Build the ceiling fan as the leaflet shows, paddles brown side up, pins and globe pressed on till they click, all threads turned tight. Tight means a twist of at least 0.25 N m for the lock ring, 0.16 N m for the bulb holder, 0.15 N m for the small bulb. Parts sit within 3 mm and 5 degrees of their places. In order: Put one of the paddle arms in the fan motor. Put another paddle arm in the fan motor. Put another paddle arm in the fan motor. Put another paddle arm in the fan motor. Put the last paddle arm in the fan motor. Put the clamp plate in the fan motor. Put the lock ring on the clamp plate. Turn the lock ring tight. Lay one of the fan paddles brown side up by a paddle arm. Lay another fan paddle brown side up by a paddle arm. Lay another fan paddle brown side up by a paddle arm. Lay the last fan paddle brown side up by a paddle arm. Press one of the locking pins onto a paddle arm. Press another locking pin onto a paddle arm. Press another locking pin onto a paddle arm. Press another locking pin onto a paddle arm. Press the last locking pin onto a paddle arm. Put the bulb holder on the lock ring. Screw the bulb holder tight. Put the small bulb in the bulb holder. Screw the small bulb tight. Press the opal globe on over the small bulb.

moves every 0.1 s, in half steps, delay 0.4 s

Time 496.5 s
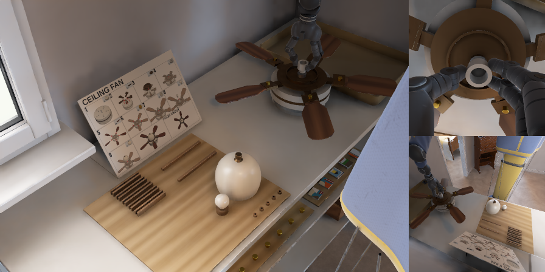C542 R585758641500600499582499443030t500474677i515526678m485527678e669625591

R500498496500596500500
R500498496500596500500
R500498496500596500500e502524498
R500498496500598500500
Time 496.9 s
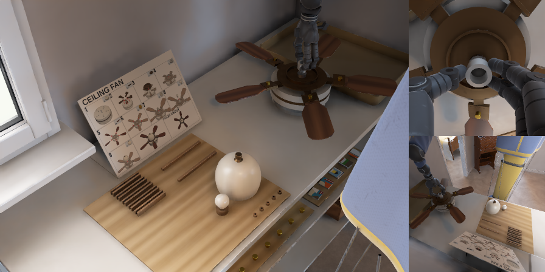C542 R585758641499600498520499402030t500474676i515526678m485527678e673632590

R500498496500598500500
R500498496500596500500
R500498496500594500500
R498498496500596500500e500518496
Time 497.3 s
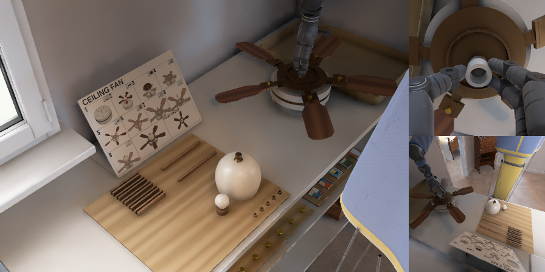C542 R586758641498600500450499414030t500474676i515526678m485526678e676637589

R498498496500598500500
R498496496500598500500
R498496496500596500500
R498498496500596500500
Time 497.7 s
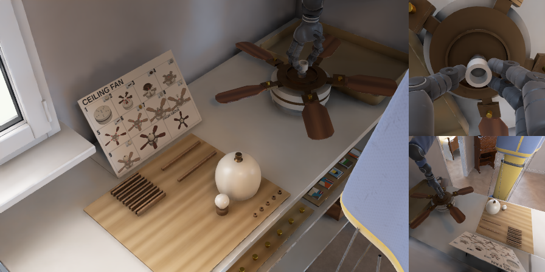C542 R586758640498600501405499469030t500473676i515526678m485526678e678642588

R498496496500598500500e494520497
R498496496500596500500
R498496496500596500500
R496496496500596500500
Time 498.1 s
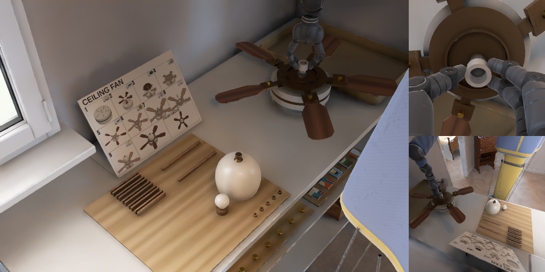C542 R586758640500600501409499541030t500473677i515525678m485526678e678646588

R496496496500596500500t500507498i500496498e490518497
R498496496502584500500t500503499i500498499m500497499e488496503
R498498496502566500500t500499500i500501500m500501500e487480507
R498496498500542500500t500498500i500501500m500502500e490480505
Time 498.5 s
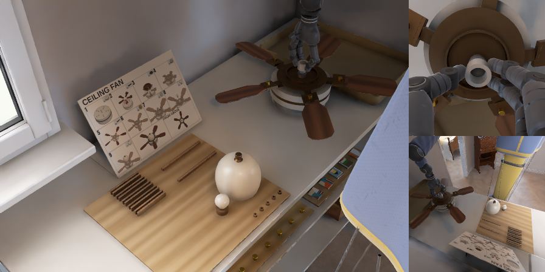C542 R585758640501600501460499592030t500473677i515525678m485526678e677651587

Rt500497500i500503500m500503500
Rt500497500i500504500m500503500
R500498496500500500500i500503500
Rt500498500m500501500
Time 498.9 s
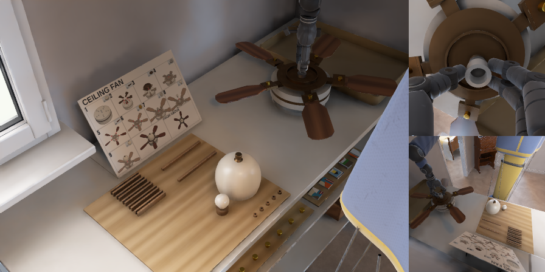C542 R585758639501600501516499599032t500472677i515526678m485527678e676650587

R500496496500480500500i500501500e496486502
R500494496502450500500
R502494498502426500500
R502496498500412500500e498484502
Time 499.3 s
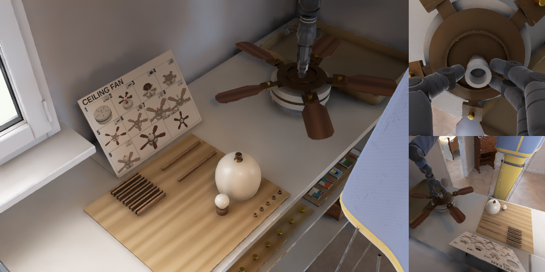C542 R585758640501600501520499598039t500469677i515530678m485530678e676649588

R502496498500406500500
R502494498500404500500
R502494498500404500500e494478505
R502496498500404500500
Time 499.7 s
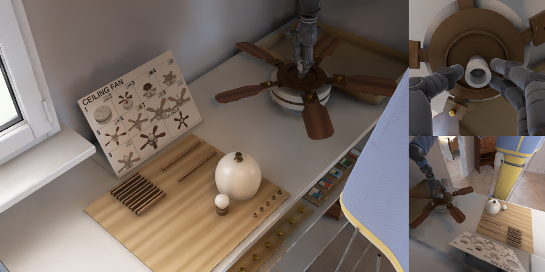C542 R585758640501600502478498598040t500468677i515530678m485530678e676645588

R500496500500404500500
R502496498500404500500
R500496498500404500500e490480503
R500496498500404500500
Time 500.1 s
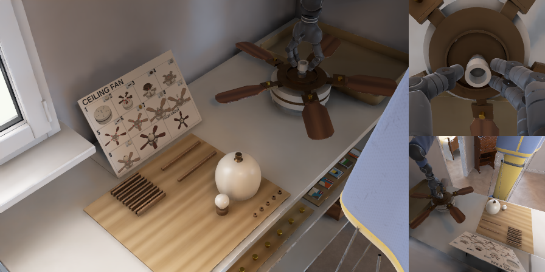C542 R585758640500600502418499558040t500468677i515530678m485530678e677640589

R498496498500402500500
R498496498500402500500e486480501
R500496498500404502500
R498496498500404502500
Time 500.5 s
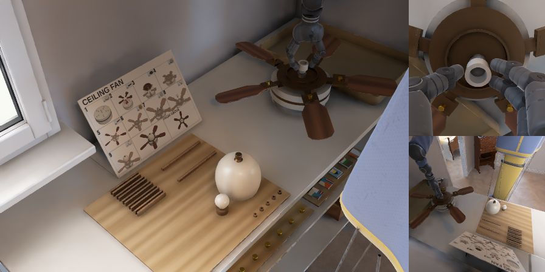C542 R586758640499600501401499488040t500468677i515530678m485530678e676636590

R498498498502404500500e476478504
R496496498502404500500
R498494498500402500500
R500496496500402500500e474478504
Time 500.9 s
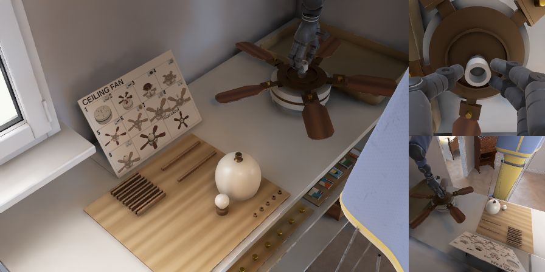C542 R586757641498600499434498425040t500468677i515530678m485530678e674630590

R498496496502400500500
R498496496502400500500
R500496496500400500500e472474502
R498496496500400500500
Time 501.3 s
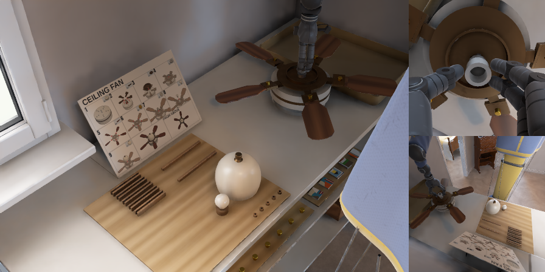C542 R585758641499600498503498400040t500468677i515530678m485530678e671625591

R497496494500398500500
R499496494500396500500e466470499
R500496496500394502500
R498496496500394502500
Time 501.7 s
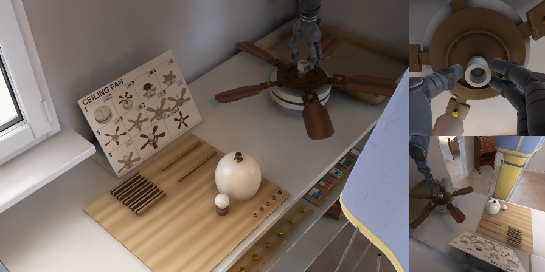C542 R585758641500600498571499430040t500468677i515530678m485530678e666618591

R500496496500396500500
R499498494500396500500
R499498494500396500500t500501500m500499500e461466495
R502496496502410500500t500505500i500496500m500495500e476482498
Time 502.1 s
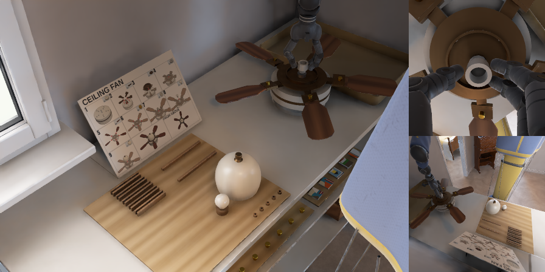C542 R585758640501600499600499502040t500468677i515530678m485530678e661610591

R500496496502432500500e502510502
R504500496500460500500t500505500i500496500m500495500e510524503
R502498498500484500500t500505500i500496500m500501500
R500496496500496500500t500503499i500499500m500499500
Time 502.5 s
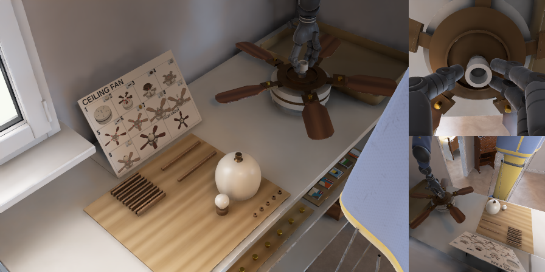C542 R585758640502600499576499566040t500468677i515530678m485530678e654602590

Rt500506498i500498499m500497499
Rt500507497i500496498m500494498
R498498498500520500500t500505498i500496499m500496499e506528503
R498496498500548500500t500506498i500495499m500495499
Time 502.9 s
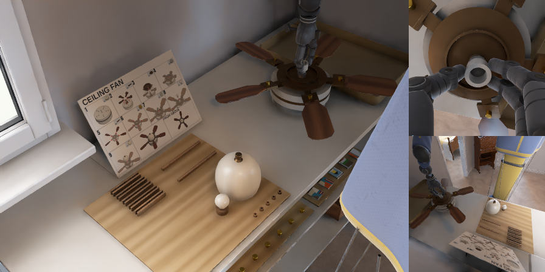C542 R585758640502600501549498587032t500472677i515527678m485527678e655602590

R500496498500574500500
R500496500500594500500t500507498m500494499
R498496500500602500500t500508498i500494499
R498496498500604500500i500495499
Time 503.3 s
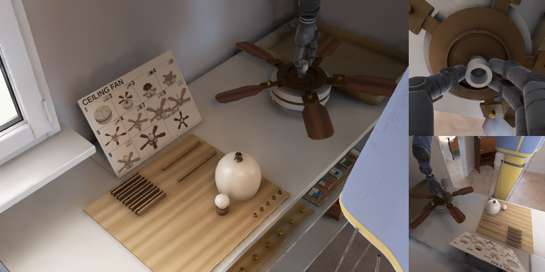C542 R585758640502600500558499581031t500473676i515527678m485526678e656604590

R500496500500606500500
R500496500500604500500m500494498
R500496498500602500500
R500496498500602500500e510534501
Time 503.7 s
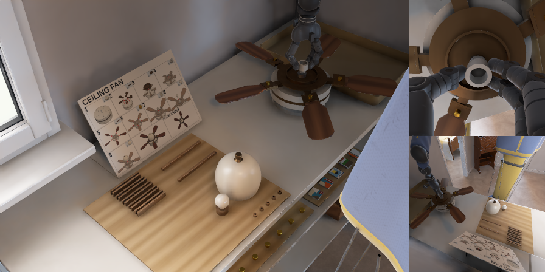C542 R585758640502600499597499524030t500473676i515526678m485526678e661612591

R502496498500600500500
R502496498500600500500
R502496498500600498500
R502496496500600498500
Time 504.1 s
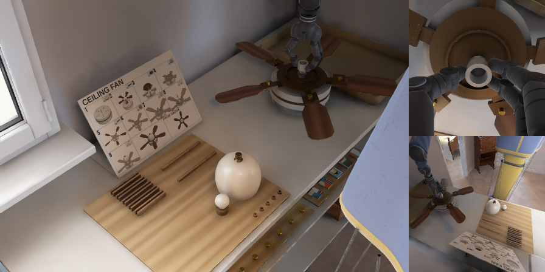C542 R585758640500600498586499448030t500473677i515526678m485526678e667620591

R500496496500598500500e510530497
R502496496500600500500
R502496496500600500500
R502496496500598500500e506528497
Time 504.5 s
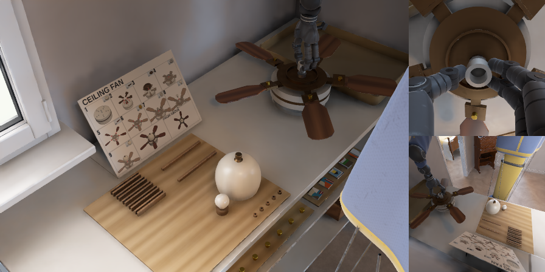C542 R585758641499600498527498404030t500474677i515526678m485526678e671627591

R499496494500596500500
R499496494500596500500
R499496494500596500500
R499496494500594500500e498524498
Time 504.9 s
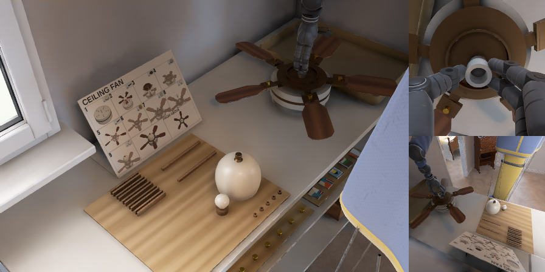C542 R586758641498600499453499412030t500473677i515526678m485526678e675633590

R499496494500596500500
R497496494500596500500
R497496494500596500500e496524496
R498496496500596500500
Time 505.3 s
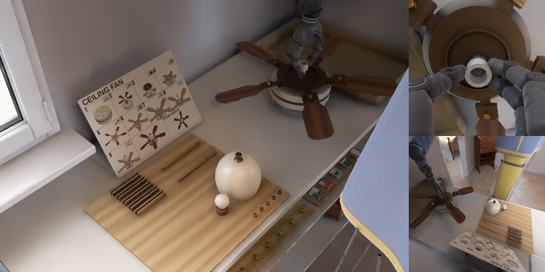C542 R586758640498600501410499457030t500473677i515526678m485525678e677638589

R498496496500594500500
R498496496500594500500e494520497
R496496496500596500500
R496496496500596500500
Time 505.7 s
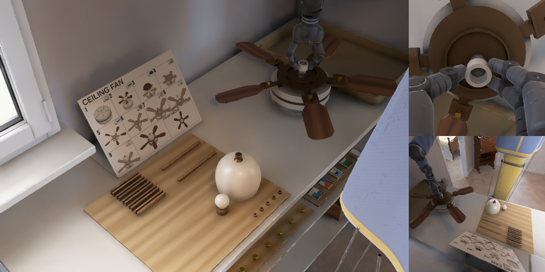C542 R586758640499600502407499536030t500473677i515526678m485526678e678642588

R496496496500594500500t500507498m500495499
R496496496500580500500t500503499i500498499m500498499e488500501
R498496498500562500500t500499500i500501500m500501500e485476507
R498496498500538500500t500498500i500502500m500502500e490478505
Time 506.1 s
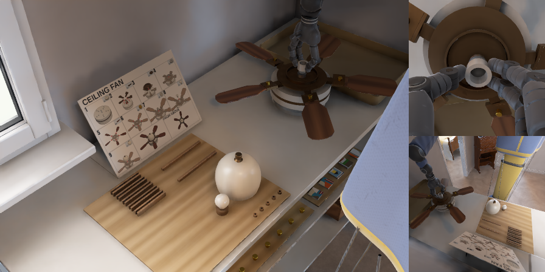C542 R586758640501600502454499589030t500473677i515526678m485525678e677647588

Rt500497500i500503500m500503500
Rt500497500i500504500m500504500
Ri500503500m500503500
Rt500498500
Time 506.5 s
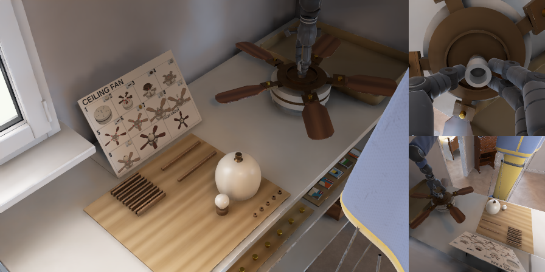C542 R585758640501600501504499600031t500472677i515526678m485526678e676646588

hold
R500496496500492500500e490494503
R500496496500464500500e492470505
R500494496502436500500
R500494496502418500500e492478505
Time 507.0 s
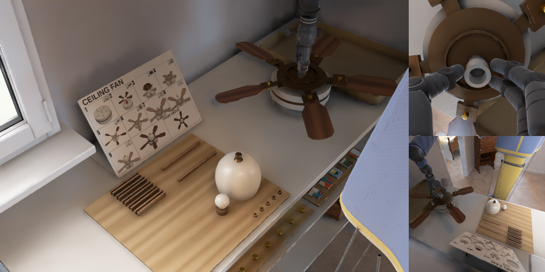C542 R585758640501600501510499600039t500469677i515530678m485530678e676645588

R502496498500410500500
R504494498500406500500
R502496498500404500500e494480503
R500496500500404500500
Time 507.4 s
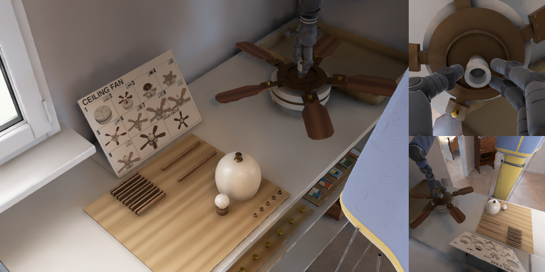C542 R585758640501600501484499599040t500468677i515530678m485530678e675640589

R500496498500406500500
R500494498500404500500e488476503
R500496498500406500500
R500494498500406500500
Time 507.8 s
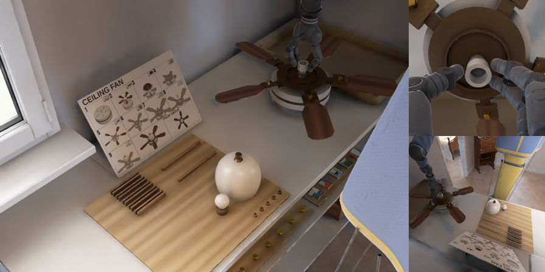C542 R586758640500600502424499564040t500468677i515530678m485530678e675635590

R500498498500410500500
R500496500500414502500e484480503
R500496498500412502500e486486503
R498494498502406500500
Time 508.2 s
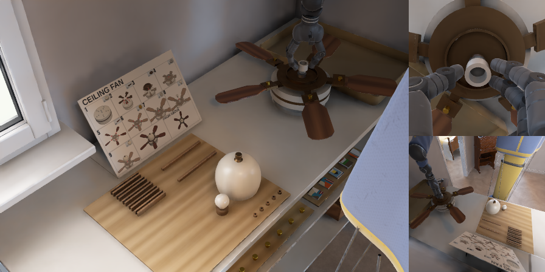C542 R586758640499600501400499498040t500468677i515531678m485530678e674630590

R498498496502404500500
R498496498500402500500
R498496498500400500500
R496496496500400500500e470474505
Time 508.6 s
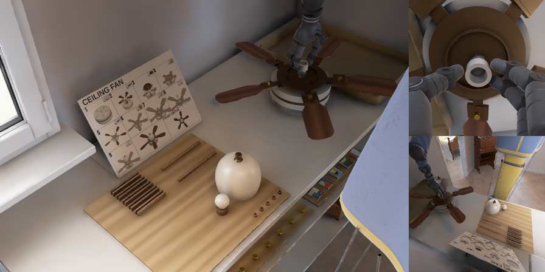C542 R586758641498600500424498435040t500468677i515531678m485530678e673625591

R500496496500400500500
R498494498502398500500
R498496496502396500500e468470501
R497496494500398500500
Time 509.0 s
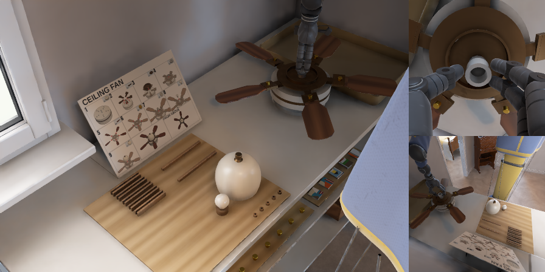C542 R585758641499600499488498401040t500468677i515531678m485530678e669620591

R498496496500396500500
R500498496500396500500e464472497
R500496496500396502500
R499496494500396500500e461470495
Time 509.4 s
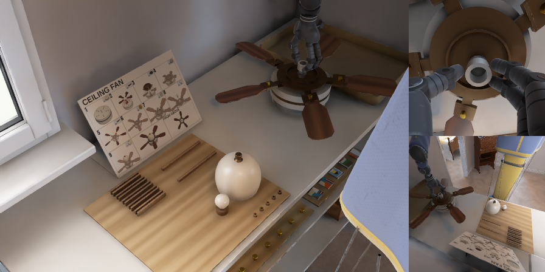C542 R585758641500600498553499415040t500468677i515531678m485530678e663613591

R501496494500394500500
R499496494500394500500
R502498496500398500500e480492498
R500496496500410502500t500506500i500495500m500495500e494506501
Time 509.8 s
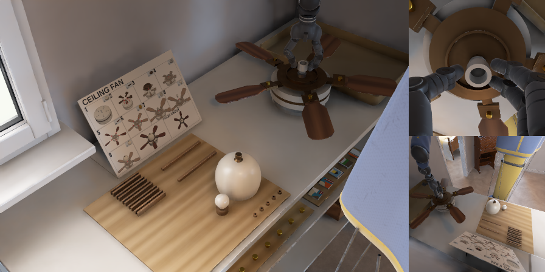C542 R585758640501600498598499478040t500468677i515531678m485530678e657605590

R504498496500428500500e510520503
R502498496500450500500t500506500m500495500e514528505
R500498496500476500500t500501500i500495500m500495500
Rt500503499i500499500m500499500
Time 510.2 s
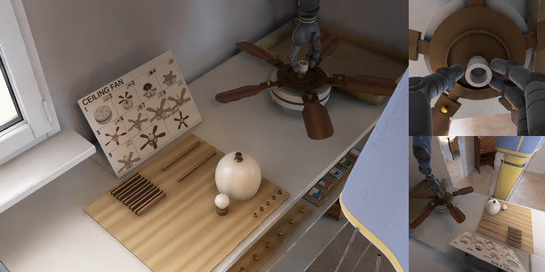C542 R585758640502600500578499563040t500468677i515531678m485530678e650598589

Rt500506498i500497499m500498499
Rt500509497i500495498m500496498
R500496498500508500500t500509497i500493498m500494498e506522503
R498496498500536500500e518534504
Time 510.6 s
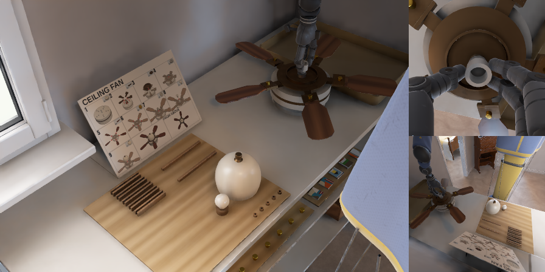C542 R585758640502600500548499588032t500472677i515527678m485526678e653600590

R498496498500564500500
R498496498500586500500
R498496500500600500500
R500496500500602500500
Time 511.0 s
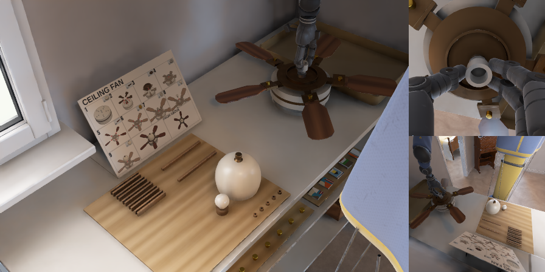C542 R585758640502600500550499587030t500473677i515527678m485526678e654601590

R500496498500604500500
R500496500500604500500
R500496500500604498500e510538503
R500496498500602498500
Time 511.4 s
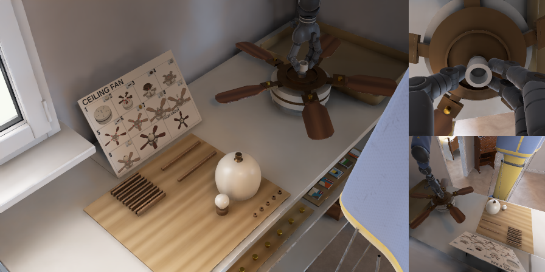C542 R585758640502600499591499542030t500473676i515526678m485525678e660609591

R500496498500604500500
R502496498500602500500
R502496498500600500500e512534499
R502496498500600498500
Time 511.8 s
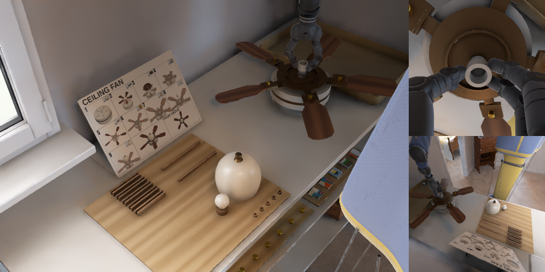C542 R585758640501600498597499475030t500473676i515526678m485525678e665617591

R502496496500600498500
R502496496500600500500
R502496496500600500500e510528497
R502496496500598500500
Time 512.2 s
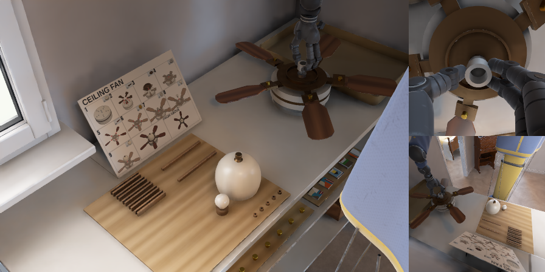C542 R585759641499600498543499410030t500473676i515526678m485525678e670624591

R499496494500598500500
R499496494500598500500
R499496494500596500500e500528498
R499496494500594500500
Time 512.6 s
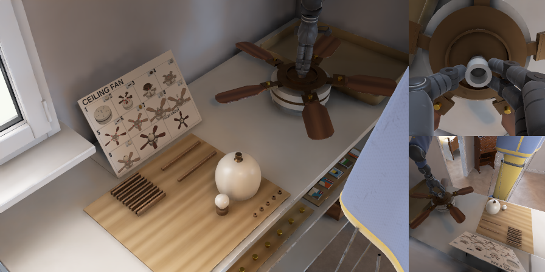C542 R585759641498600499468498405030t500473676i515526678m485525678e674630590

R499496494500594500500
R499496494500596500500e498522498
R497496494498594500500
R497496494498594500500
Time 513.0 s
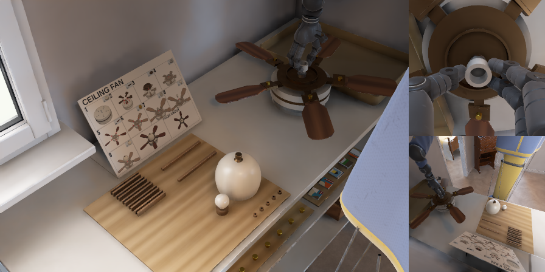C542 R586759640498600501412498452030t500473676i515526678m485525678e676636589

R497496494500596500500
R497496494500596500500e490520499
R496496496500596500500
R496496496500594500500
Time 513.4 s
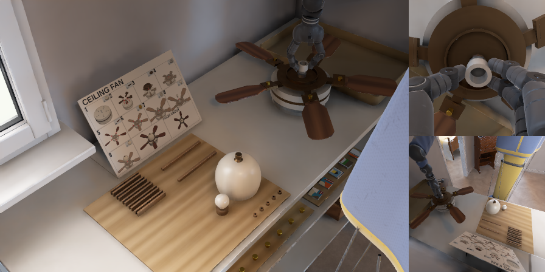C542 R586759640499600501402498521030t500473676i515526678m485525678e677641589

R496496496500594500500
R496496496500584500500t500504499i500497499m500497499e486506501
R496496496500566500500t500501500i500499500m500499500e484482505
R498496496500542500500t500498500i500502500m500502500e483478508
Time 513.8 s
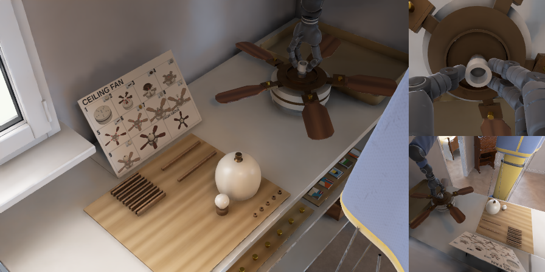C542 R586759640500600502441499581030t500473676i515526678m485525678e677645588

R498496496500518500500t500497500i500503500m500503500
Rt500497500i500504500m500504500
R500496498
hold
